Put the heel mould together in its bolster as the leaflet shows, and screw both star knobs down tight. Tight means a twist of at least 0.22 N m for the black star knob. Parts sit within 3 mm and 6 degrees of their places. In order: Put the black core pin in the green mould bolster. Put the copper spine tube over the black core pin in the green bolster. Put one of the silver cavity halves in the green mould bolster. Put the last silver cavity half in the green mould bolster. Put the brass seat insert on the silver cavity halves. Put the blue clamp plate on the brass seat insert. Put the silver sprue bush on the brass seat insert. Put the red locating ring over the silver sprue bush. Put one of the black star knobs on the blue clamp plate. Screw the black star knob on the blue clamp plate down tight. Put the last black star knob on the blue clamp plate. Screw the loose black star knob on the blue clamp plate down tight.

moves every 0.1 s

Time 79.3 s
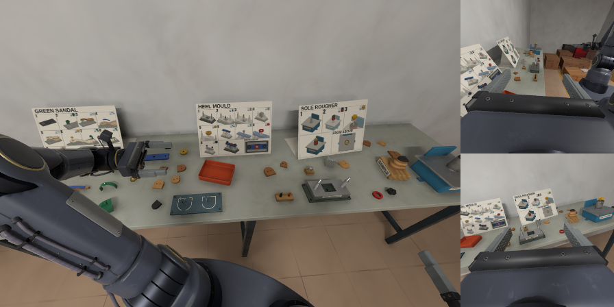C545 R619602273518510598598505482110e568532228 L449595343599507510510499400110e418541283

R500500499 L500500499500500500460
L505501508501498500460
L512502520503496501460
L520504533504494501500
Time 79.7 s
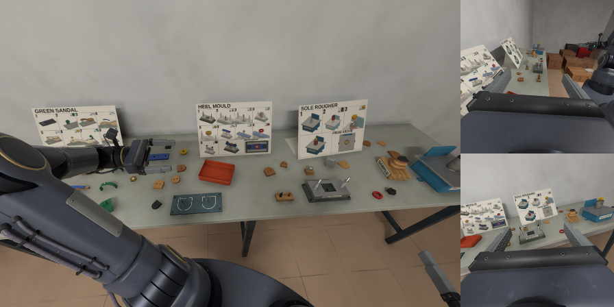C545 R619602273518510598598505482110e568532228 L453596349599507513513502401100e418541284

L526505544505491501460
L530505549505489502460
L532505550505488502460
L534505547503488502468
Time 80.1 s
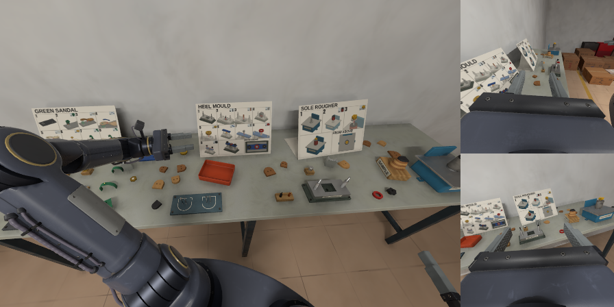C545 R619602273518510598598505482110e568532228 L466598369596508529528509404043e415545291

L535506545501488502500
L538506542500489502500
L541507541499489502500
L543509537497489503500
